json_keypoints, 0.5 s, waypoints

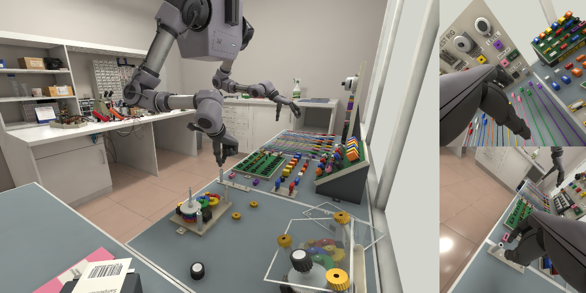R 202 -233 98, 0 0 -100, 0 100 0, 6, tips 15 32 124, 22 62 125, 5 44 73, -11 40 66, -27 38 59. L 289 321 190, 24 0 -97, -97 0 -24, 96, tips 15 12 123, 26 -105 124, 5 -106 125, -16 -106 122, -40 -102 103. Base. Camera 576 -824 391, -52 80 -31, 84 54 -1
{"right": {"points": [202.3, -233.2, 217.7, 202.2, -245.7, 97.6, 202.2, -219.8, 97.7], "thumb": [15.3, 32.1, 124.3], "index": [21.8, 62.1, 125.3], "middle": [5.0, 43.8, 73.3], "ring": [-11.3, 39.6, 65.6], "little": [-27.2, 38.1, 59.1]}, "left": {"points": [260.2, 320.7, 306.1, 232.7, 321.4, 175.7, 345.3, 320.9, 203.5], "thumb": [15.0, 12.0, 123.1], "index": [25.9, -105.4, 124.4], "middle": [5.0, -106.2, 125.3], "ring": [-16.1, -106.3, 121.7], "little": [-39.7, -102.0, 103.2]}, "base": [0.0, 0.0, 0.000]}

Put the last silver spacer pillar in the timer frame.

{"right": {"points": [193.4, -223.1, 217.7, 193.1, -236.8, 97.6, 193.0, -208.5, 97.7], "thumb": [15.3, 29.7, 124.9], "index": [21.8, 63.2, 125.8], "middle": [5.0, 44.0, 73.9], "ring": [-11.3, 39.5, 66.4], "little": [-27.2, 37.1, 59.9]}, "left": {"points": [260.7, 319.8, 305.9, 233.2, 320.2, 175.5, 345.8, 319.7, 203.4]}, "base": [0.1, 0.0, 0.000]}
